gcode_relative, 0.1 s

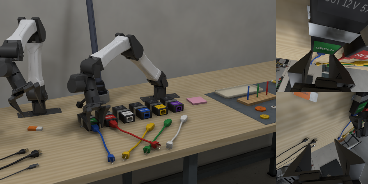R 332 -342 122, 47 36 -80, -18 93 32, 75. L 356 -98 25, 49 9 -87, -17 99 0, 52. Camera 1884 -395 719, -90 29 -33, 31 95 -1

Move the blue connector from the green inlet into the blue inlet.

T2 G91 G1 X0.0 Y0.1 Z-0.5 A0.0 B0.0 C0.0 S29.3
